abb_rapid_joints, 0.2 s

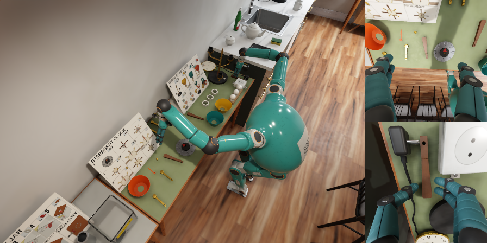R joints 106 109 -83 95 105 -80 -80, 464 -519 43, 0 1 -100, 1 100 1, 32, tips 0 -25 145, 12 24 146, -12 24 146. L joints 157 89 -104 63 -73 114 -84, 518 480 291, 0 0 -100, 0 -100 0, 126, tips 0 75 145, 12 -74 147, -12 -74 147. Torso joints 325. Base. Camera 70 1000 1298, 33 -51 -80, -84 -54 0
T_ROB_R: MoveAbsJ [105.7,109.0,-82.5,94.7,104.8,-80.0,-80.0], vmax, fine, tool0;
T_ROB_R: g_MoveTo 31.8;
T_ROB_R: Set_thumb [0.0,-24.6,145.2];
T_ROB_R: Set_index [11.5,24.4,146.1];
T_ROB_R: Set_middle [-11.5,24.1,146.3];
T_ROB_L: MoveAbsJ [157.3,88.6,-104.1,63.2,-73.2,113.5,-84.0], vmax, fine, tool0;
T_ROB_L: g_MoveTo 126.1;
T_ROB_L: Set_thumb [0.0,75.1,145.4];
T_ROB_L: Set_index [11.5,-74.1,146.5];
T_ROB_L: Set_middle [-11.5,-74.1,146.5];
Set_torso [324.7];
Set_base [0.0,0.0,0.0];

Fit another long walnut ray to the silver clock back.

T_ROB_R: MoveAbsJ [103.8,108.5,-83.5,95.0,104.6,-76.9,-80.3], vmax, fine, tool0;
T_ROB_R: g_MoveTo 25.5;
T_ROB_R: Set_thumb [0.0,-19.6,143.2];
T_ROB_R: Set_index [11.5,20.4,145.1];
T_ROB_R: Set_middle [-11.5,20.1,145.3];
